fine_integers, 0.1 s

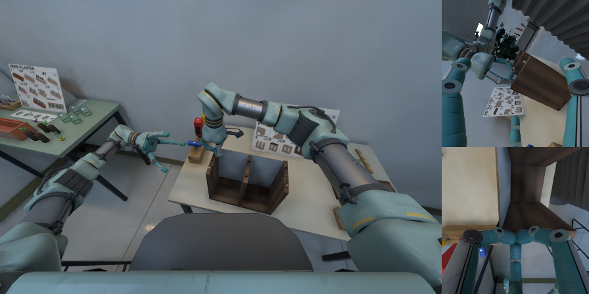R 490 24 259, 0 0 -100, -74 67 0, 2, tips 0 -7 132, 8 5 132, -8 5 132. L 478 197 282, -33 -94 0, -81 28 -51, 142, tips 0 82 146, 71 -41 146, -71 -41 147. Base. Head 0 49. Camera 104 2 729, 66 0 -75, 0 -100 0
49048,2436,25853,-12654,28716,-42,226,0,-731,13212,848,538,13174,-844,545,13212,47795,19696,28220,6032,-16417,13505,14210,0,8228,14632,7138,-4103,14644,-7098,-4110,14669,0,0,0,14,8515

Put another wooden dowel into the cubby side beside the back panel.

48897,2312,23156,-12714,28794,-51,1896,0,1269,11212,-1782,-1004,10115,1756,-1055,10112,47804,19658,28218,6037,-16404,13499,14210,0,8218,14637,7133,-4092,14651,-7062,-4115,14663,2,3,-1,21,8514
